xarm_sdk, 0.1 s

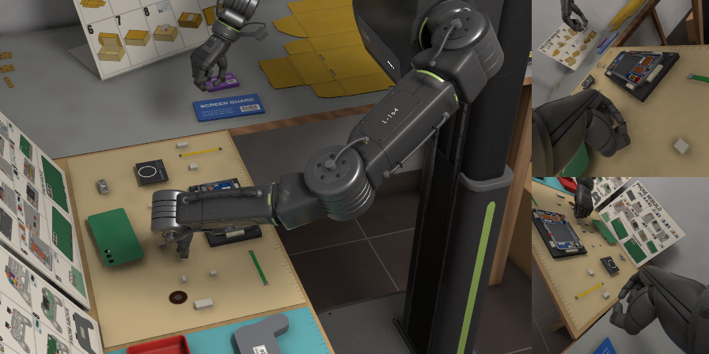R 388 -268 126, 0 0 -100, 93 36 0, 1, tips 14 29 91, 15 50 92, 5 36 62, -8 34 55, -18 33 50. L 541 96 10, 0 0 -100, 23 97 0, 0, tips 15 -31 91, 16 -46 92, 6 -36 60, -8 -34 53, -18 -33 48. Base. Camera 749 1248 1084, -24 -75 -61, -95 31 0
right.set_servo_cartesian([388.5, -268.3, 126.3, 179.8, -0.1, 111.2])
right.set_gripper_position(12)
right.move_thumb(14.3, 29.2, 90.9)
right.move_index(15.0, 49.9, 92.1)
right.move_middle(5.1, 36.0, 62.0)
right.move_ring(-8.4, 34.1, 55.2)
right.move_little(-17.6, 33.0, 49.8)
left.set_servo_cartesian([540.9, 96.4, 10.5, 179.9, 0.1, 166.5])
left.set_gripper_position(0)
left.move_thumb(14.5, -31.1, 90.7)
left.move_index(15.9, -46.2, 91.9)
left.move_middle(5.6, -36.3, 59.6)
left.move_ring(-7.9, -33.8, 52.8)
left.move_little(-18.1, -32.9, 47.8)
base.move(0.0, 0.0, 0.0)

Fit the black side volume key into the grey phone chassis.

right.set_servo_cartesian([388.6, -268.3, 126.3, 179.8, -0.1, 111.2])
right.move_thumb(14.4, 29.0, 90.9)
right.move_index(14.9, 49.8, 92.0)
right.move_middle(5.0, 36.2, 61.7)
right.move_little(-17.8, 33.0, 49.7)
left.set_servo_cartesian([540.4, 96.5, 13.0, 180.0, 0.1, 166.5])
left.move_thumb(15.2, -33.0, 90.0)
left.move_index(16.4, -44.5, 91.1)
left.move_middle(5.6, -36.3, 59.5)
left.move_ring(-8.0, -33.8, 52.7)
left.move_little(-17.9, -32.9, 47.8)
base.move(0.0, 0.1, 0.0)
